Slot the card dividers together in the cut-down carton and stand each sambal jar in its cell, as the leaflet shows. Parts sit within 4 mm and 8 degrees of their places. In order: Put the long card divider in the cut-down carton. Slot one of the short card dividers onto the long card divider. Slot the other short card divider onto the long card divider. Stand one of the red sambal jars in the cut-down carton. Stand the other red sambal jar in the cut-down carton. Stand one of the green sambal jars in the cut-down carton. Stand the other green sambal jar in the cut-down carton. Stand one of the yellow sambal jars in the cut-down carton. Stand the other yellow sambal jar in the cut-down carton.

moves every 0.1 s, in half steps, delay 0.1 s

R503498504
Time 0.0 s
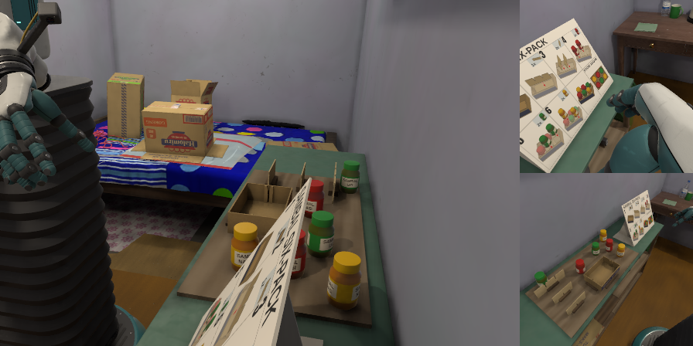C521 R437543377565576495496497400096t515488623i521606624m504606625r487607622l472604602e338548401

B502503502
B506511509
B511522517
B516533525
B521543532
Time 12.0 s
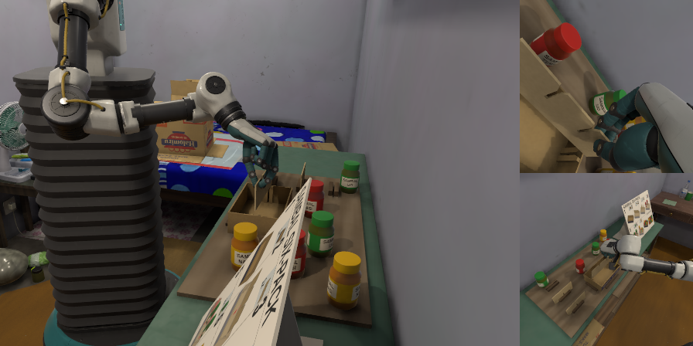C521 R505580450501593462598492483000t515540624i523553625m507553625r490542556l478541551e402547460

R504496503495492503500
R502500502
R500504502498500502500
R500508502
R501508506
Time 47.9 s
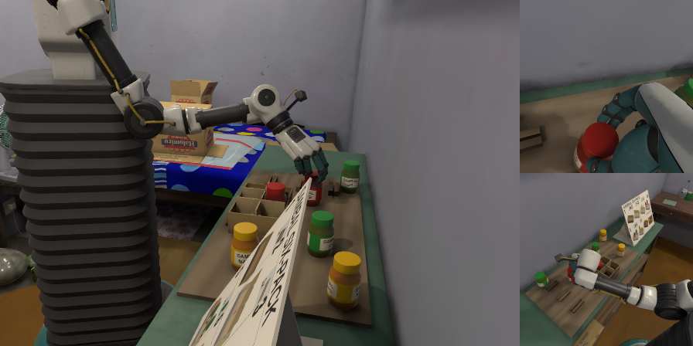C521 R540588486529594518559497419039t515518625i524572626m507572626r490540566l479539560e431557498

Rt502522495i499490498m499490497l501500497
R498492502t502523494i499487497m499488496r500500497l501500497
R498470502500496500500r500500497
R494444501500492500500l500500498
R481418495500482500500t502522495r500500497l500500498
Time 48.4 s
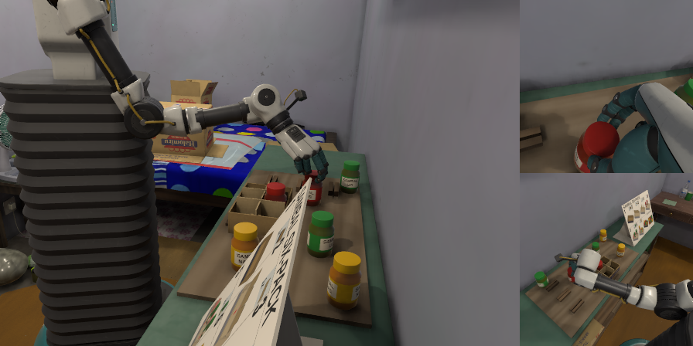C521 R540587486529594518560497420037t515521624i524572625m506572625r490540562l479539556e431557498

R461406491500474500500
R436416485500470500500r500501497l500501498
R414436481500470500500
R399462476500472500500
R393476475500474500500m500489497r499501498l500501498
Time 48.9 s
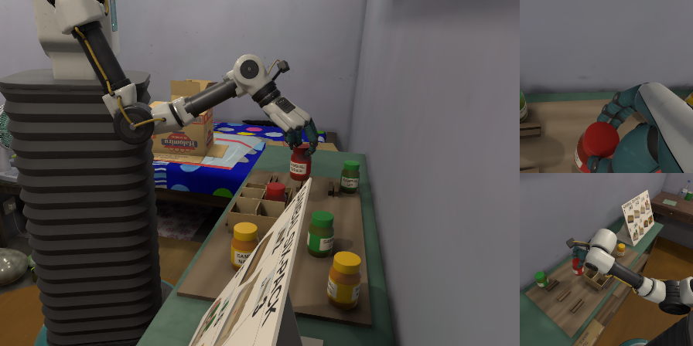C521 R528568483525594524574497433036t515520624i524572625m506572625r490541558l479540553e425560489

R391488475500474500500
R398494478500476500500
R427514487500480502500r500502499l500501499
R462530495502488502500
R489526502502494500500
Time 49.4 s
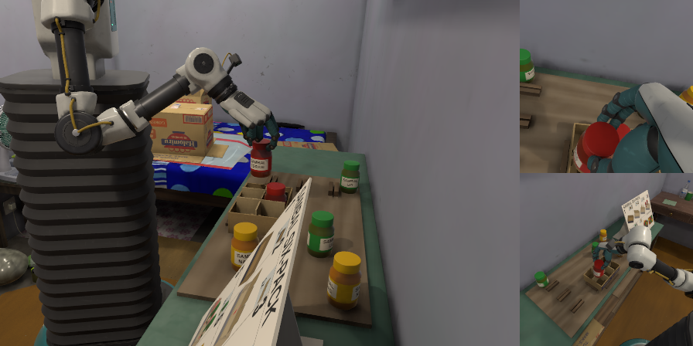C521 R504566478520594528587496450036t515520624i524572625m506572625r490542556l478542551e403560464

hold
hold
hold
hold
R502508500497500504500
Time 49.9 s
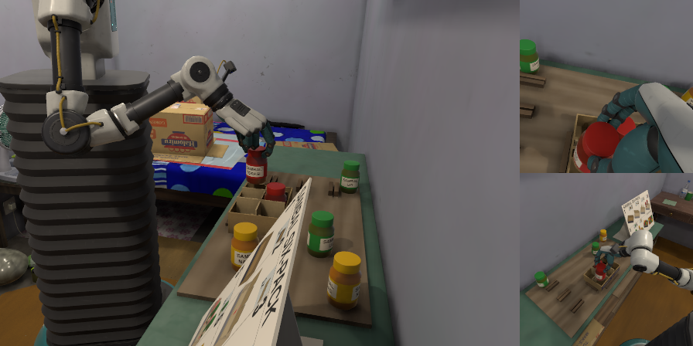C521 R503570478519594529588497452036t515520624i524572625m506572625r490543556l478542551e399560462

R504518501497500506500
R504532503
R502542502498500502500
R498554502
R497556504
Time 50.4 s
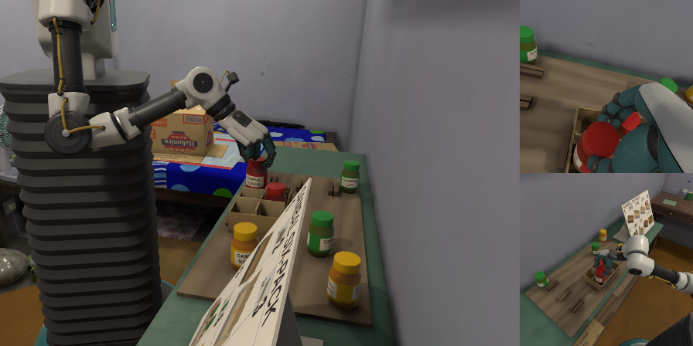C521 R503580477516595527588498453036t515520624i524572625m506572625r490543556l478542551e398561466

R498546502
R500532502
R500514502
hold
hold
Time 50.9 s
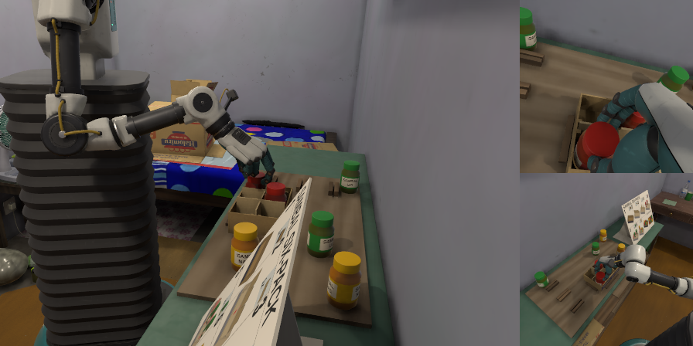C521 R503587477517595527588498452036t515520624i524572625m506572625r490543556l478542551e395562469

Rt501511498i499494499m500495499
Rt500499500i500499500m500499500
Rt500498500i500502500m500502500
Rt500496500i500504500m500504500
R500500502t500496500i500506500m500506500r500499502l500499501
Rm500506500r500497503l501497503
Rt500499500m500503500r500499505l500498504
Rr500499504l501498506
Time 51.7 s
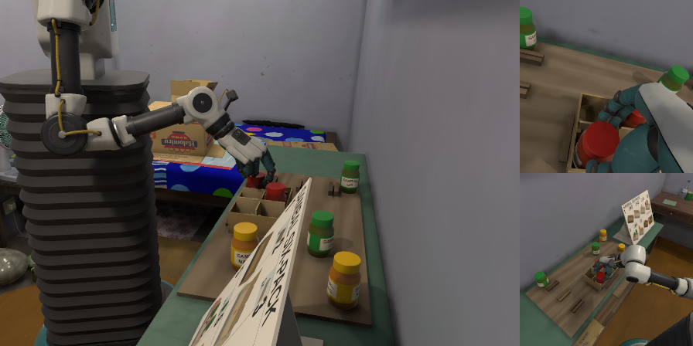C521 R503587477517595527588498452048t514515624i524578626m506578626r490542557l478541552e395562469

R502482502r500501505
R504456503r500499505l501500504
R526444515t501497500i499503500m500502500r500499504l500500502
R562456531502500498500l500500502
R591474547r500500501
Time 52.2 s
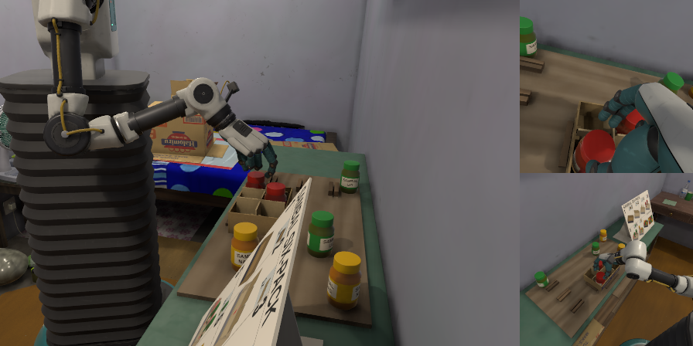C521 R506580479517595527588498452051t515514624i524580626m506580626r490540565l478539559e403563472

R604486553502500498500t500499500
R606492555
R604496553500500498500
R605496551
R605494551503500496500
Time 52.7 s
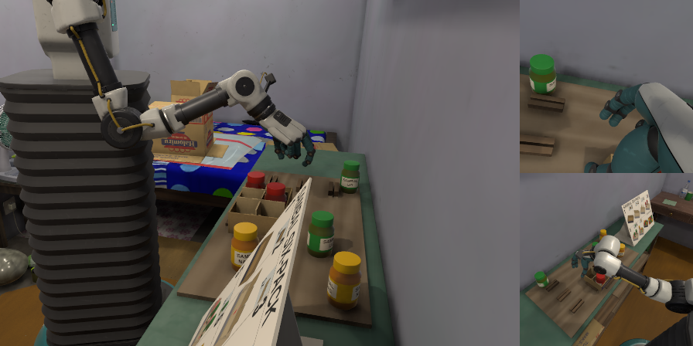C521 R530578490518594529588498452054t515512624i523581626m506581626r490540566l478539560e423560488

R604494553
R604494553
R601494550501502496500
R597494548
R584500541503502496500
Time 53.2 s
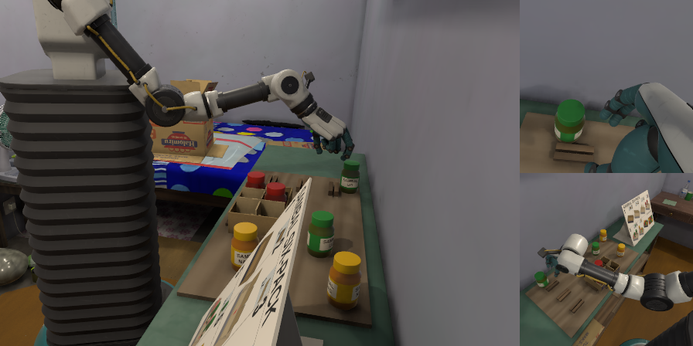C521 R556577503519593531588498453054t515512624i523581626m506581626r490540566l478539560e446547500

R558514530
R531522518
R511516506
hold
R498498500500500498500
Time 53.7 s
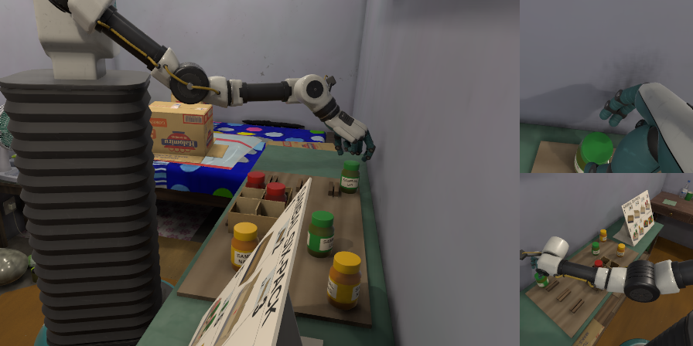C521 R570581510520593532588498452054t515512624i523581626m506581626r490540566l478539560e458535505

hold
hold
R496510501
R496524501
R496532499500500498500
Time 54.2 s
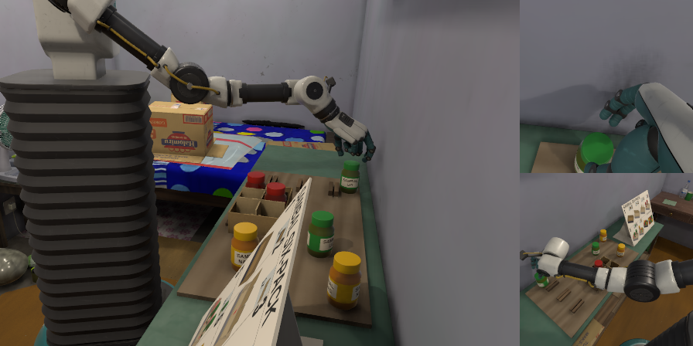C521 R570581509520592532588497452054t515512624i523581626m506581626r490540566l478539560e458535505

R496528499t500504500i500497500m500496500
R496520499t500505500i500495500m500494500
Rt500505500
R498500502t500505500i500495500m500494500
Rt500504500i500495500m500494500
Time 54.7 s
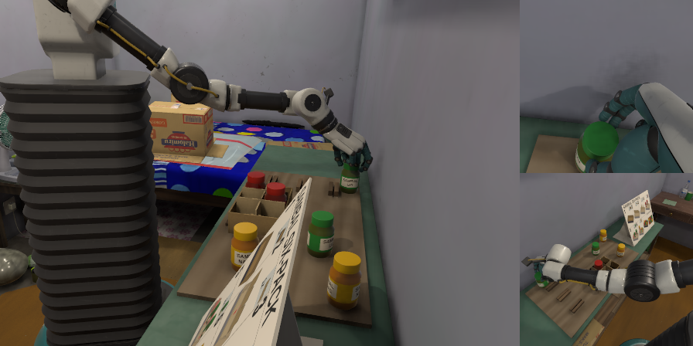C521 R570588509521592532588497452045t515516625i523577626m506576626r490540566l478539560e458535505

Rt500504500i500495500m500494500
Rt500499500i500494500m500499500
Rt500506499i500497499m500497498
Rt501515497i500494498m500493497r500500497l501500498
Rt502524495i499492498m500490497
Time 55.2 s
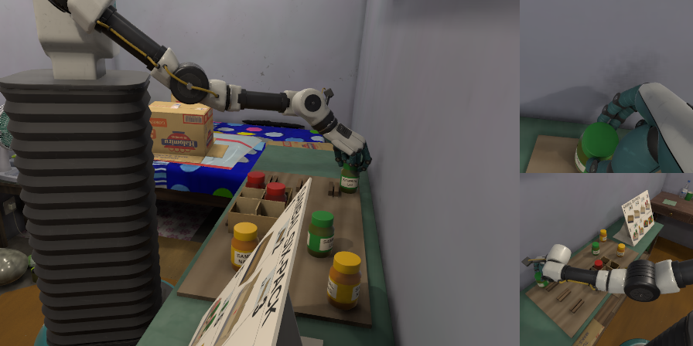C521 R570588509521592532588497452039t515518625i524572626m506571625r490540566l478539560e458535505

R498494502i499491498m500490497r500500497l501501497
R496474501498502500500i499489498m500489497r500500497l501500497
R494450499498504498500r500500497
R474440485500508498500r500500497l500500498
R445450468500510500500r500500497l500500498
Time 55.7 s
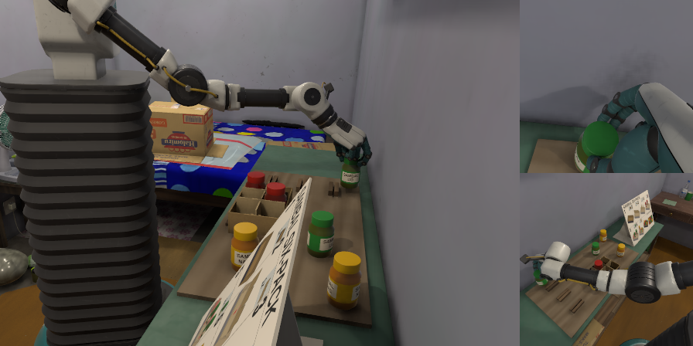C521 R570583509522592531587496451037t516520624i524572625m506571625r490540561l479539555e457536505

R421460452500512500500
R412464446500512500500r500501497l500501498
R407466441500514500500
R407466441500514500500
R407466441500514502500r499501499l500501498
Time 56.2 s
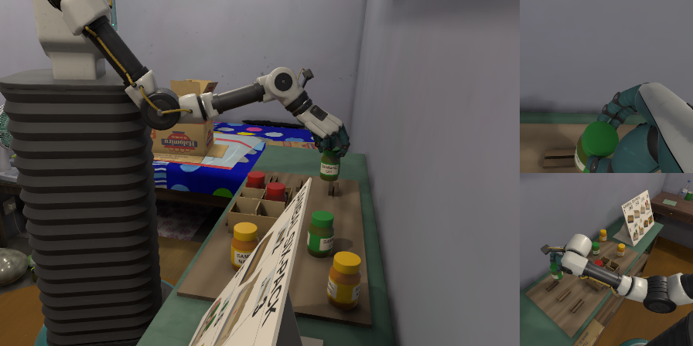C521 R550574496526592529581496441037t516520624i524572625m506571625r490541557l479540553e441551499

R405466441500514502500
R405466441500514502500
R407466441500512500500r500501499
R407466441500512500500
R405466441500514500500
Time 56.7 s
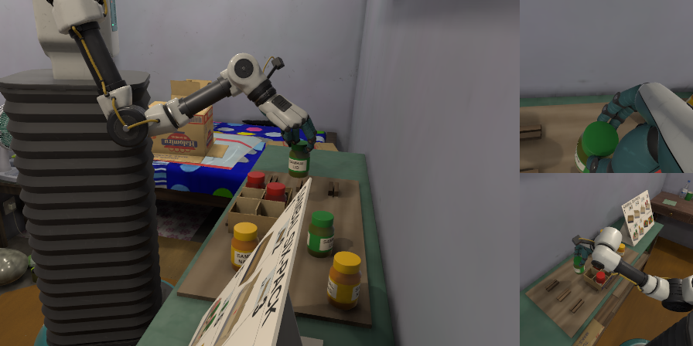C521 R525566479529592525573496431037t516520624i524572625m506571625r490542556l478541551e421561483

R405466441500514502500
R407466441500514502500
R412480444500514502500
R425510454500516500500
R447538468500514500500
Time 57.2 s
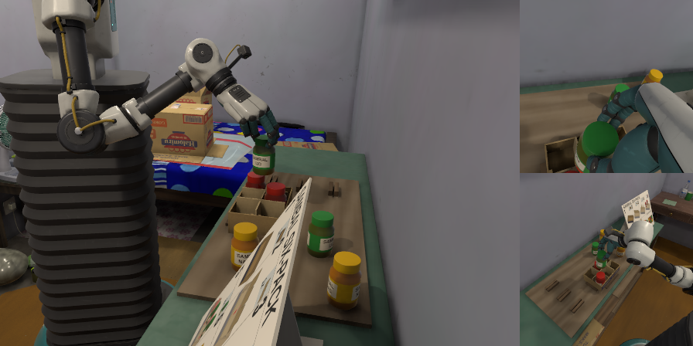C521 R504561466532592522564496424037t516520624i524572625m506571625r490542556l478541551e407560464

R474550487500510500500
R492542499
R501522504500502502500
hold
hold
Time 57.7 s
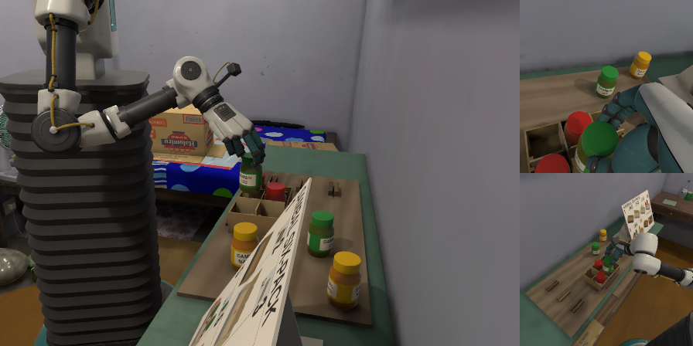C521 R499570463533592520559496420037t516520624i524572625m506571625r490542556l478541551e395559459

hold
R500508500
R500520500500500502500
R500534502
R500542502
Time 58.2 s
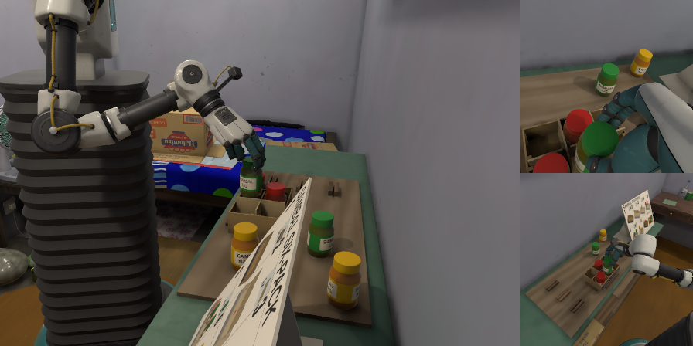C521 R499573463532593520559497420037t516520624i524572625m506571625r490542556l478541551e395559460

R500552502
R500554502
R499544504
R500530502
R500514502
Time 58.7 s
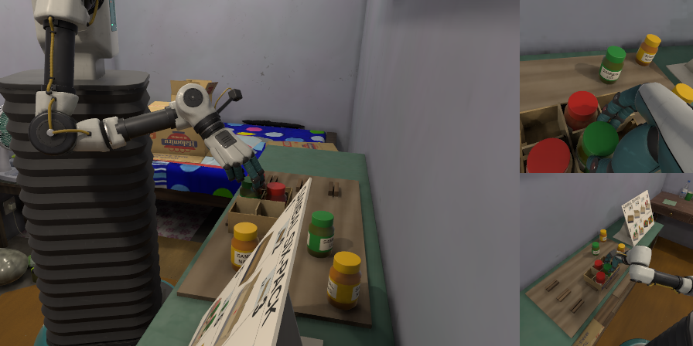C521 R499586463532593520560497420037t516520624i524572625m506571625r490542556l478541551e391561464

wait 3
Rt501511498i499495499m500495499
Rt501500500i500499500m500499500
Rt500498500i500502500m500502500
Rt500496500i500504500m500504500
Rt500496500i500506500m500507500r500499502l500499501
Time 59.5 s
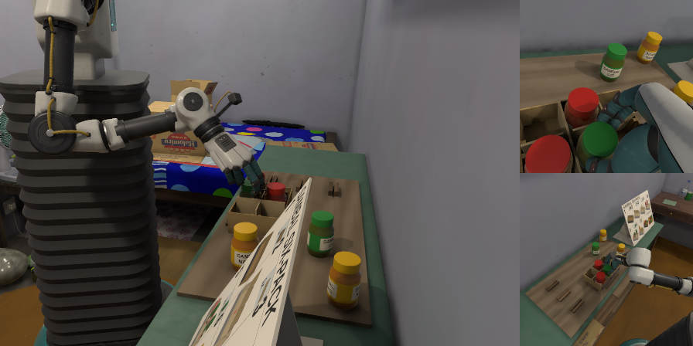C521 R499587463532593520559497420042t516517625i524574625m506573626r490542556l478541551e390561465

Rt499497500i500505500m500506500r500497503l500498505
Ri500502500r500498506
Rt499500500m500501500
R502484502t500501500r500500503l501500502
R502456502500504500500r500500502l501500502
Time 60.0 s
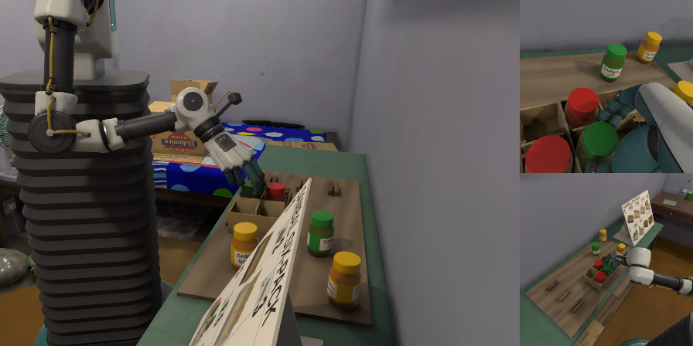C521 R499586463532593520559497420049t515515625i524578625m506579626r490540562l478539556e391561465

R519442485500510500500t500498500i500503500m500502500r500500502
R548456456500516500500r500500502l500500502
R573476430500522502500r500500502l500500502
R586488418500524502500r500500502
R588492416498524502500
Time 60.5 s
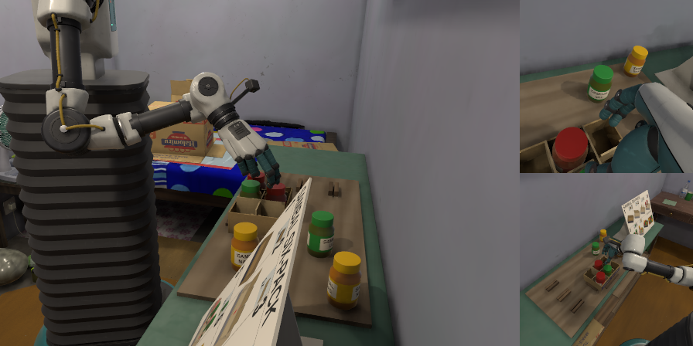C521 R512578450534593516547498412053t515513625i524581625m506581626r490540565l478539559e406557457

R586492418498522500500r500500501
R585492420498522500500
R583492419498524500500
R571502431498522500500
R546516455498516500500
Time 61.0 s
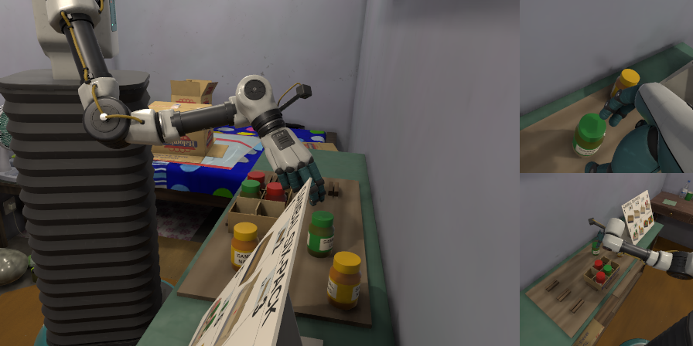C521 R533577429535593509530497405053t515513625i524581625m506581626r490540566l478539559e429550457

R524522480498510500500
R507514495
R500502502498502500500
hold
hold
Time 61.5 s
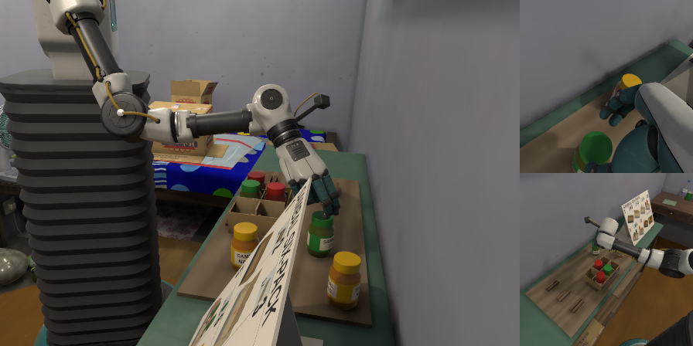C521 R536581426535593506525497403053t515513625i524581625m506581626r490540566l478539559e433549460

R500510502
R500524502
R498532502
R498530502t500505500i500495500m500494500
R498518502
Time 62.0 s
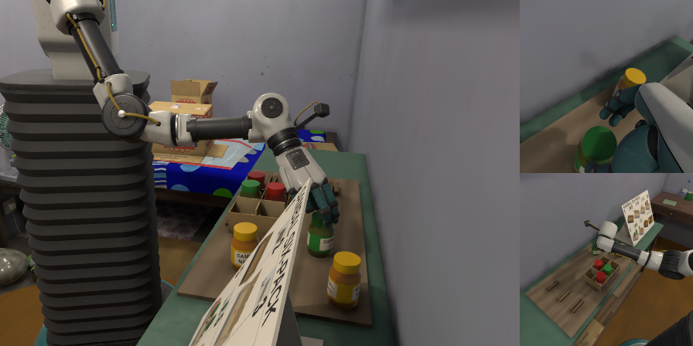C521 R536586426535593506525497403053t515513625i524581625m506581626r490540566l478539559e433550461

Ri500495500
R498498502t500504500i500495500m500494500
Rt500504500i500495500m500494500
Rt500504500i500495500m500494500
Rt500500499i500495500m500500499
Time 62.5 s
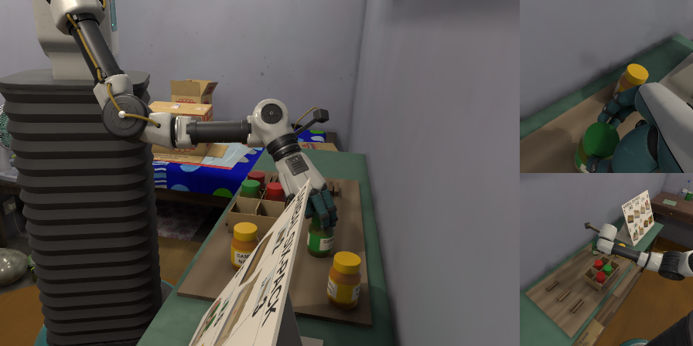C521 R536588426536593506525497403039t515518625i524573626m506572626r490540566l478539559e433550462

Rt500508498i499497499m500495498
Rt501517497i499494499m500492497r500500497l501501498
Rt502521496i499493498m500490497
R498490502t501516498i499494499m500492498r500500497l501501497
R495468503t501515497r500500497l500500498
R491442506r500500497l500500498
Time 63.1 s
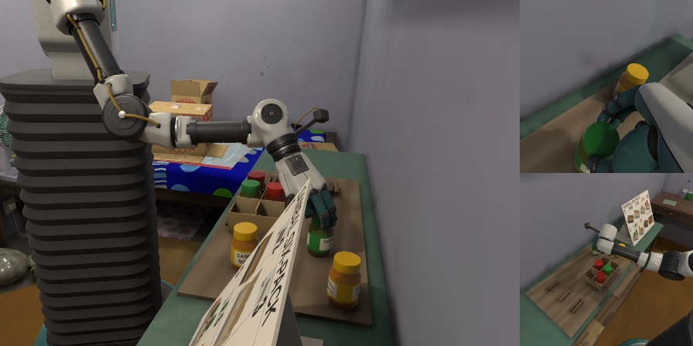C521 R536588426535593506525497403037t515520624i524572625m506572625r490540563l479540557e433550462

R472424523t501517496i499492498m500490497l500500498
R448420542t502519496i499491498m499489497r500500497l500501498
R427432556t502521495i499490498m499488496l500501498
R418444563r500501497l500501498
R415456566l500501498
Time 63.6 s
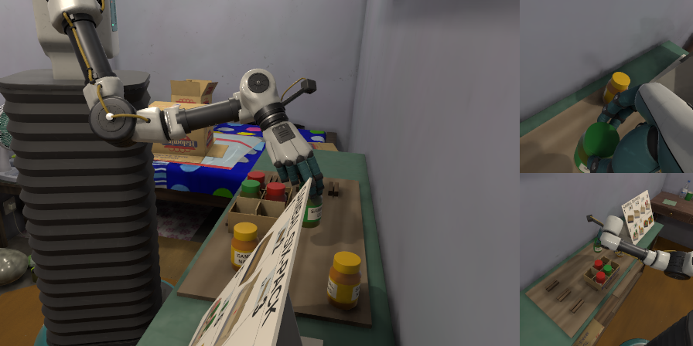C521 R527573433536593506525496403037t515520624i524572625m506572626r490540559l478541554e426552458

R420462565l500501498
R441490547t501521495r500501499
R467518527
R488524510
Rr499502499
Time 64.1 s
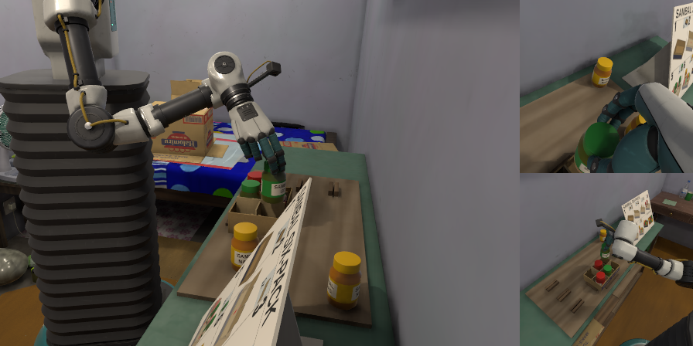C521 R511568446536593506525496403037t515520624i524572625m506571625r490541557l478542551e414557460

hold
hold
hold
R501506504500500502500
R503518505
R501532504500500502500
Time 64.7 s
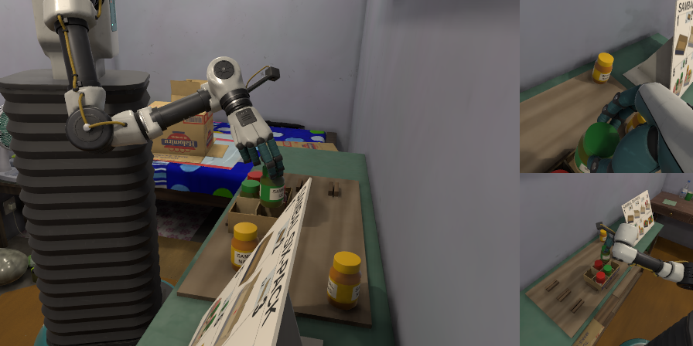C521 R511571446535593506525497403037t515520624i524572625m506571625r490543556l478542551e413557461

R499542504
R498552502
R498554502
R498544502
R499530504
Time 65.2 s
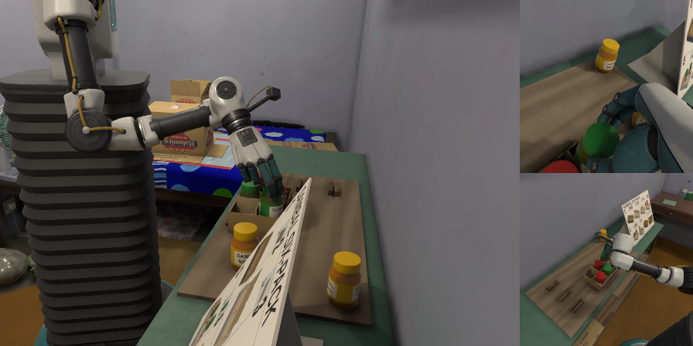C521 R511582446534594506525497403037t515520624i524572625m506571625r490543556l478542551e410559465

R500514502
hold
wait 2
Rt500511498i499495499m500495499
Rt499500500i500499500m500499500
Rt500498500i500502500m500502500
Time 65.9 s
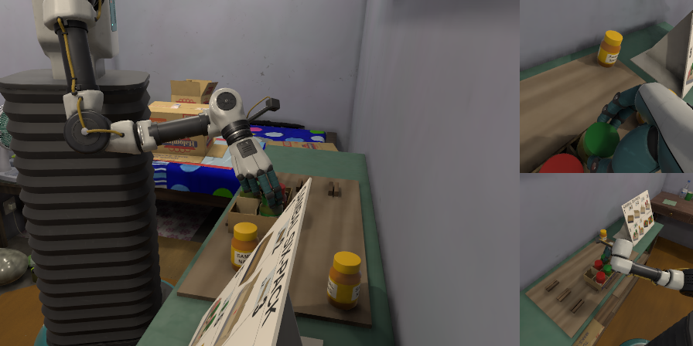C521 R511587446534594506525497403037t515520624i524572625m506572626r490543556l478542551e409560466

Rt500496500i500504500m500504500
Rt500496500i500506500m500507500r500499502l500499501
Rr501497503l501498505
Rt500499500m501503500r500498506l500499503
Rr500499504l501498505
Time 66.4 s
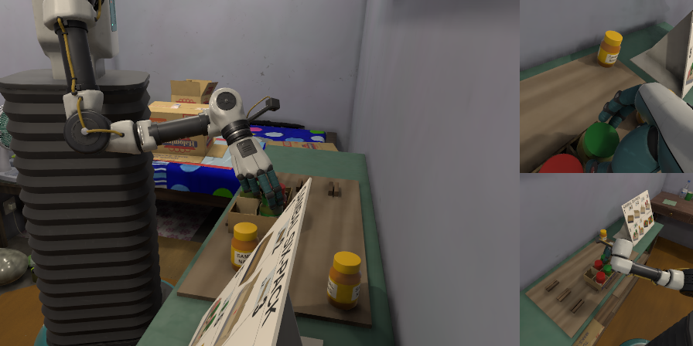C521 R511587446534594506525497403048t515515625i524578625m506578626r490542558l478541552e409560466

R500486502l500499504
R500462502r500500502
R507448485t500497500i500503500m500502500r500500502
R522452455r500500502l501500502
R537468427500502498500t500498500r500500502
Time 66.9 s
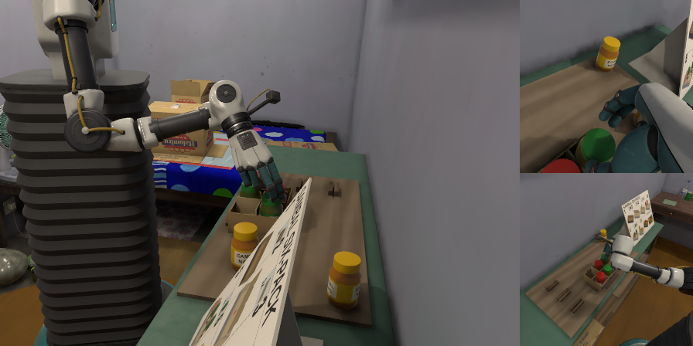C521 R512582445534594506525497403049t515515624i524579625m507579626r490540563l478539558e411559464

R546482413r500500502
R545492408500504498500r500500502
R547494407
R547492407498504498500
R547492407
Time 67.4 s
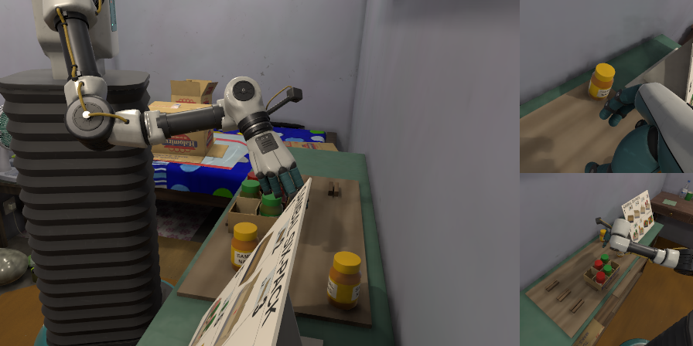C521 R523578424535593506523497403053t515513624i524581625m507581626r490540566l479539560e420549449

R545494406499502496500
R545494404501502496500
R545494406
R547492407498504498500
R537502425
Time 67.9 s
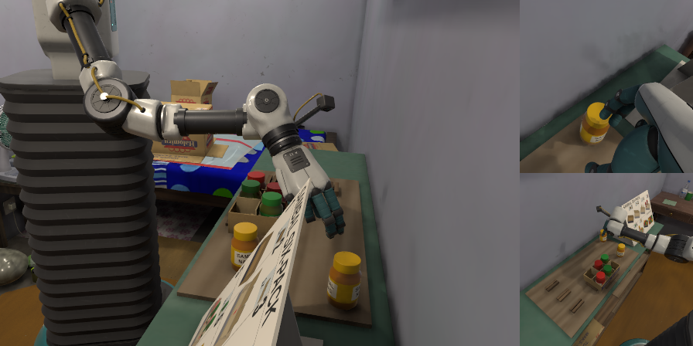C521 R536577397537593506521498402053t515513624i524581625m507581626r490540566l479539560e437537446

R522518457498502498500
R509524483
hold
hold
hold
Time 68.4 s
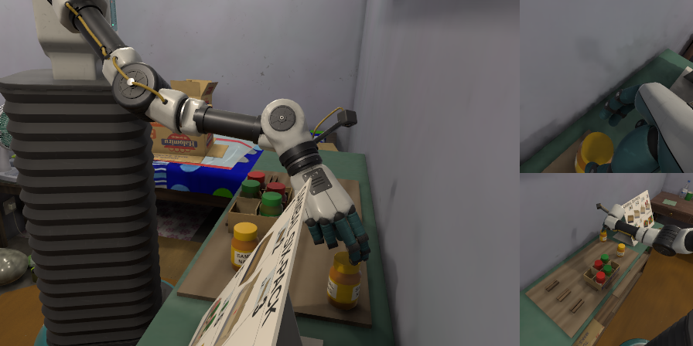C521 R540581388538592505520497402053t515513624i524581625m507581626r490540566l479539560e445533449

hold
hold
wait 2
R495494503
hold
hold
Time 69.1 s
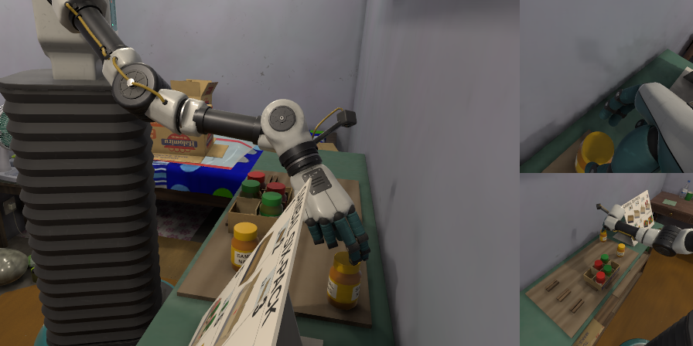C521 R540581388538592505520497402053t515513624i524581625m507581626r490540566l479539560e445533449

hold
R496510501
R496526501
R496534501
R496528501t500505500i500495500m500494500
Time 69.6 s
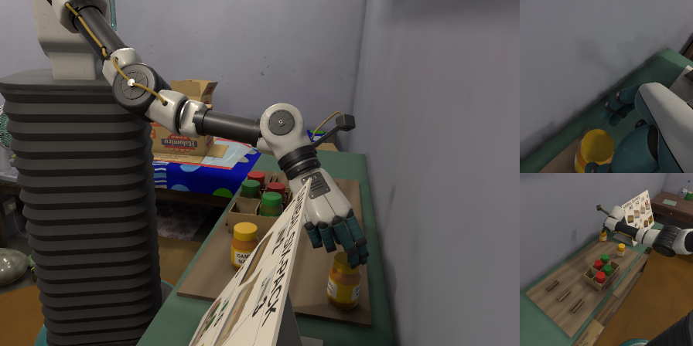C521 R540583388538592505520497402053t515513624i524581625m507581626r490540566l479539560e445533450

R496516501
Rt500505500i500495500m500494500
Rt500504500i500495500m500494500
R495496503t500504500i500495500m500494500
Rt500504500i500495500m500494500
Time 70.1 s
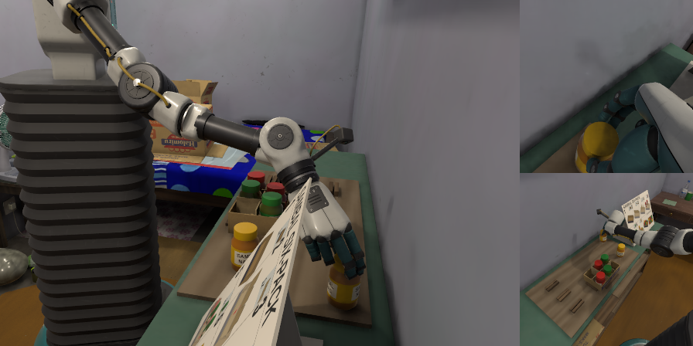C521 R540588388538592505520497402041t515518625i524575625m506573626r490540566l479539560e447533451

Rt500499500i500498500m500500499
Rt501508499i499497499m500495498r500500499l500500499
R497496504t501517497i499493499m499492497r500500497l500500497
Rt502524495i499490498m499488497l501500497
R497490504r500500497
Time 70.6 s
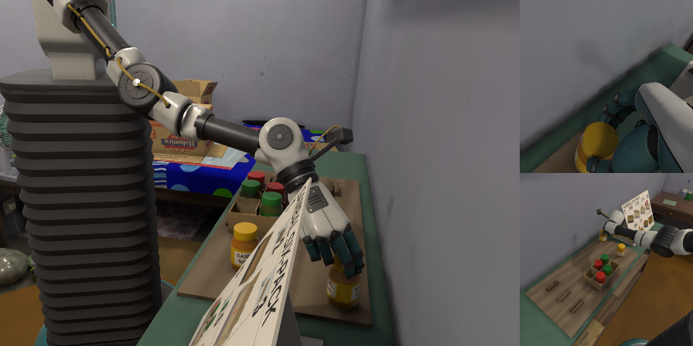C521 R540588388538592505520497402038t515519625i523572625m506571625r490540564l479539558e447533452

R495468503t502523494i499489497m500488496r500500497l501501497
R493442507
R482424519r500500497
R471420536500498500500i499489498r500501497l500500498
R460430552500496500500
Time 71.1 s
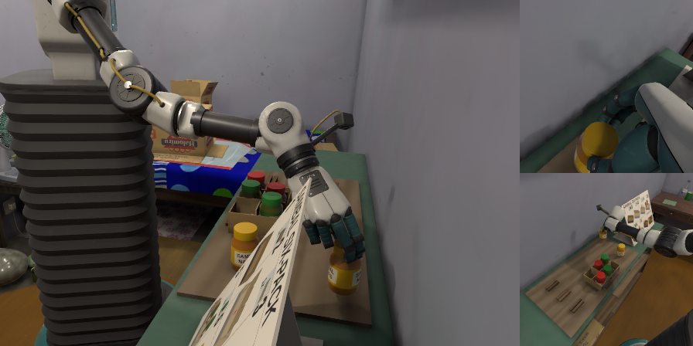C521 R538578390538592504520496402037t515520624i524572625m506571625r490540560l479540555e438536446

R449446570
R438464585502496500500t501523495r500501498l500501498
R431470593502496500500
R430472597502496500500
R430472595500496500500r499501499l500501499
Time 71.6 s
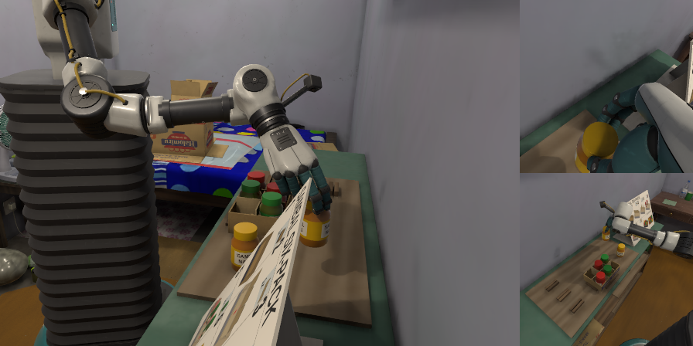C521 R526568407539592505522496403037t515519624i524572625m506571625r490542557l478541552e422539438

R432472596500496500500
R432472596502496500500
R432474596502496502500
R432474598502496502500
R434484596
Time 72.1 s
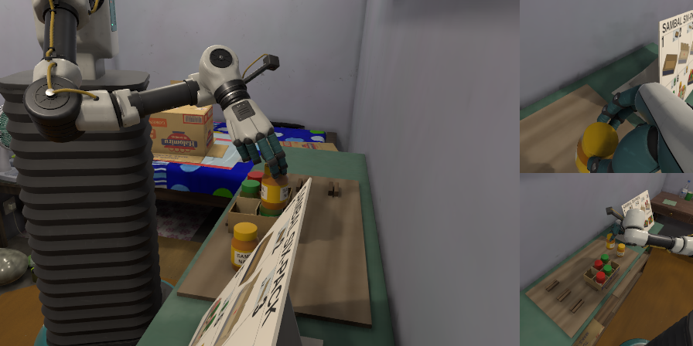C521 R509562430539592506525496403037t514519625i524571625m506571625r490543556l478542551e408540434

R442510587500496500500
R453534571500496500500
R472550542
R491546517
R500528502
